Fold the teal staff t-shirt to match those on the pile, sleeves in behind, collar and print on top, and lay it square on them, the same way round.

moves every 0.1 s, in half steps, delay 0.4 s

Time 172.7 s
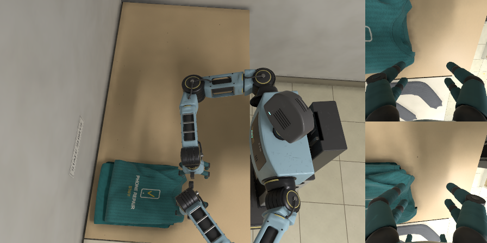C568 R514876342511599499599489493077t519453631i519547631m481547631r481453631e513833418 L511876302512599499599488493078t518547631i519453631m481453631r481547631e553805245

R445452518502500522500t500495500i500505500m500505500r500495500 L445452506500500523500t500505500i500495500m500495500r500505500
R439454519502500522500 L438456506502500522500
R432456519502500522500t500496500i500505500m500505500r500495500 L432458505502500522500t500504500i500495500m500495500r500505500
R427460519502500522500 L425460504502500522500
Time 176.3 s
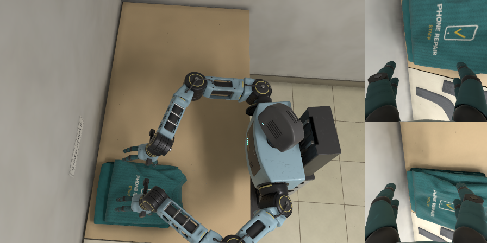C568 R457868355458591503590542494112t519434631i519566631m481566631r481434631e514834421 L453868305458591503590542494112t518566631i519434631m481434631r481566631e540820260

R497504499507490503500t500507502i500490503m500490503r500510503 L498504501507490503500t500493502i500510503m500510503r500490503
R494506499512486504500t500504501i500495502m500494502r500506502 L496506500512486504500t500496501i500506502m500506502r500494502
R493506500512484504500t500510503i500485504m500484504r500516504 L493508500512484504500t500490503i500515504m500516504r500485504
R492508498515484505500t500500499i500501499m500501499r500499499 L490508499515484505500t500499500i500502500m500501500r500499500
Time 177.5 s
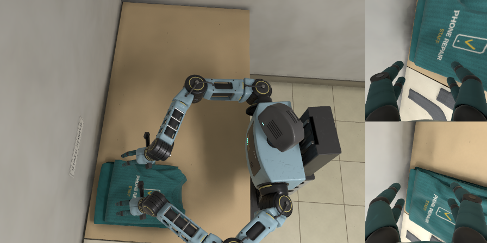C568 R454871354452587509587546518099t519442632i519557633m481556633r481444633e514833417 L450871305452587509587546518095t518557632i519446633m481445633r481555633e541823258

R486514497523472507500t500506500i500495500m500494500r500505500 L486514500524472508500t500495500m500505500r500495500
R486514497524472508500t500506500i500495500r500505500 L486514500524472508500t500495500i500505500m500505500r500495500
R485516498524472508500t500506500i500490500m500495500r500505500 L486514500524472508500t500495500i500505500m500505500r500495500
R485514498524470508500t500505500i500495500m500494500r500505500 L484514501524472508500t500495500i500505500m500505500r500495500
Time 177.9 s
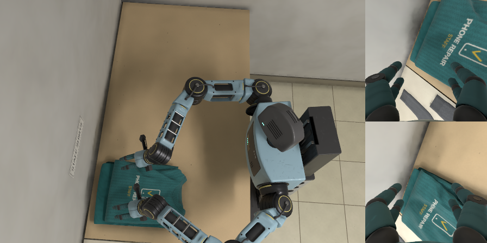C568 R451873353447584513581546537093t519446631i519556631m481555631r481445631e514833415 L447874304447584512581545537092t519554631i519446631m481446631r481554631e541825256

R485514498524470508500t500506500i500490500m500494500r500505500 L484514501524472508500t500495500i500505500m500505500r500495500
R485514498524470508500t500505500i500495500m500495500r500505500 L486514500524472508500t500495500i500505500m500505500r500495500
R485516498524472508500t500506500i500495500m500495500r500510500 L486514500524470508500t500495500i500505500m500505500r500495500e497504502
R485514498524472508500t500505500i500495500m500495500r500505500 L486514500524470508500t500495500i500505500m500505500r500495500
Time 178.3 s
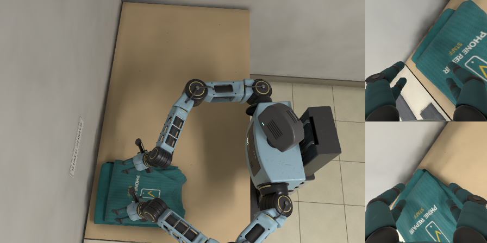C568 R448876352441579515571542557080t519453631i519550631m481549631r481450631e514834413 L444876304441579515570542557080t519548631i519452631m481452631r481549631e541827255

R485514498521472508500t500505500i500495500m500495500r500505500 L487514501524472508500t500495500i500505500m500505500r500495500
R485514498521472508500t500505500i500495500m500495500r500505500 L487514501523474507500t500495500i500505500m500505500r500495500
R487514499521472508500t500505500i500495500m500495500r500505500 L487514501521474508500t500495500i500505500m500505500r500495500
R487512499521474508500t500505500i500495500m500495500r500505500 L487512501521474508500t500495500i500505500m500505500r500495500
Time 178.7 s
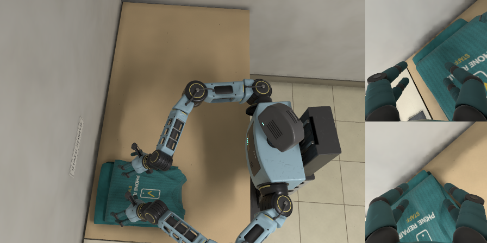C568 R444879351434574516556535575066t519460631i519542631m481543631r481457631e514834412 L440879304434574515556535575069t519542631i519457631m481457631r481543631e541829254

R487510499521474508500t500505500i500495500m500495500r500505500 L487512501521474508500t500495500i500505500m500505500r500495500
R487512499520476506500t500504500i500495500m500495500r500505500 L487510501519476507500t500495500i500505500m500505500r500495500
R487512499519478507500t500505500i500495500m500495500r500505500 L488510500519478507500t500495500i500505500m500505500r500495500
R488510500518480506500i500495500m500495500r500505500 L489510502518478506500t500495500i500505500m500505500r500495500
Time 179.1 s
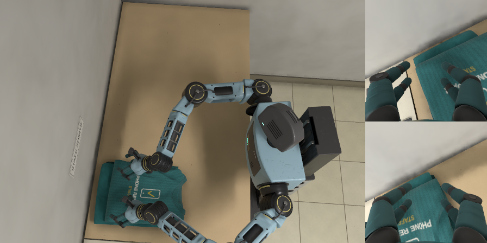C568 R441882351428568514541525588055t519466631i519537631m481538631r481463631e514835412 L437882303429569514541525588058t519536631i519462631m481462631r481538631e540831255

R490508499516480507500t500504500i500495500m500495500r500505500 L491508501518480506500t500495500i500505500m500505500r500495500
R491508501515480505500i500495500m500495500r500505500 L491508501516482507500t500496500i500505500m500505500r500495500
R491508501514482503500t500503500i500495500m500495500r500505500 L491508501513484506500t500496500i500505500m500505500r500495500
R493506500512484504500i500496500m500495500r500505500 L492506503512484504500t500497500i500505500m500505500r500495500
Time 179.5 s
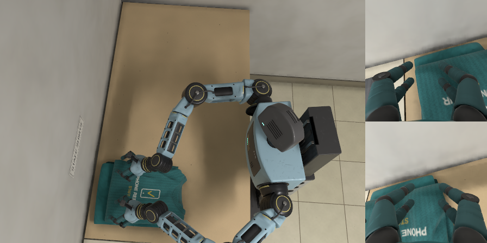C568 R438884350424564511526514596044t519471631i519531631m481532631r481468631e514836412 L434884303424564511526515595047t519530631i519468631m481468631r481533631e539833255

R496506500509488504500t500504499i500493498m500493498r500507498 L494504501510486505500t500495499i500507499m500507499r500493499
R498504501507492503500t500510498i500485496m500486496r500514496 L498504501507490503500t500490497i500515496m500515496r500485496
Rt500502500i500496499m500497499r500504499 L501500502504496502500t500500501i500501500m500501500r500499500
Rt500497501i500503501m500503501r500497501 Lt500503501
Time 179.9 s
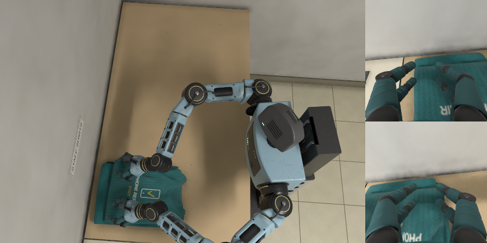C568 R436886349421560508514505599034t519475631i519526631m481527631r481473631e514836412 L432886303421560508514505599036t519525631i519473631m481473631r481527631e538836256

hold
Rm500504502
L502500503
R502502503 L502504503
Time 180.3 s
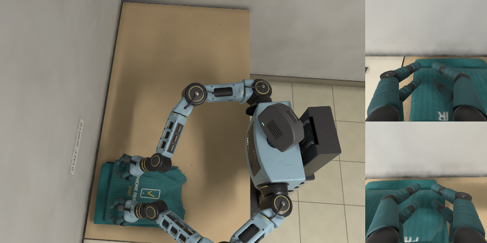C568 R435887349419559506508500600017t519482630i519516629m481517629r481483629e514836412 L431886303419559506507500600018t519518630i519483629m481483629r481517629e537838256

R502506503 L502508503
R502512503 L502512503
R502516503 L502514503
R502518503 L502518503
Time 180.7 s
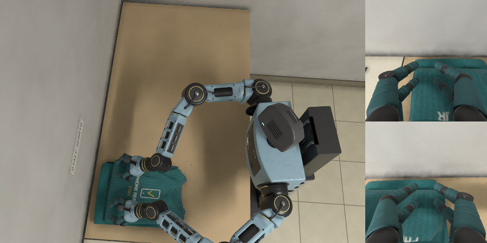C568 R435887349419559506508500600029t519477631i519522631m481523631r481478631e514836412 L431886303419558506508500600029t519523631i519478631m481478631r481523631e537838256

R503520505 L503518505
R503520505 L503520505499500498500
R501520506 L503520505
R501518506 L502520503
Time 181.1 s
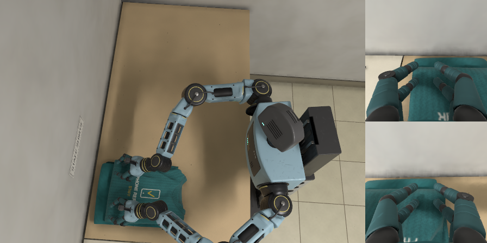C568 R435889349419559506508500600029t519477631i519522631m481523631r481477631e514837412 L431889303419558506508500600029t519523631i519477631m481477631r481523631e537839256

R503518505 L502518503
R502516503 L502516503
R502512503 L504512502
R502506503
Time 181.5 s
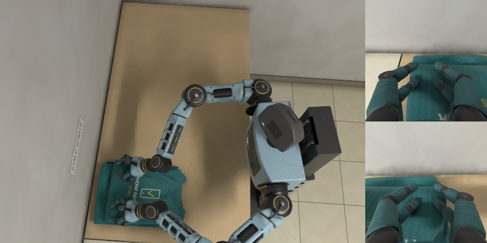C568 R435892350419559506508500600029t519477631i519522631m481523631r481477631e513839412 L431893304419559506508500600029t519523631i519477631m481477631r481523631e536841257

R502502503500498500500
hold
hold
Rr500500501
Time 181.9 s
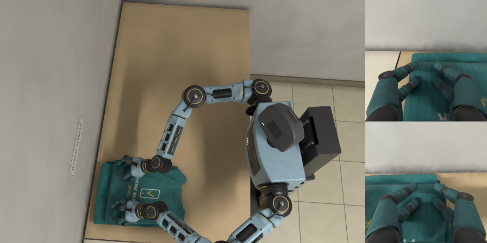C568 R435896350419559506508500600029t519477631i519522631m481523631r481477631e513841412 L431896304420559506508500600029t519523631i519477631m481477631r481523631e536842257

hold
hold
hold
Rr500499500
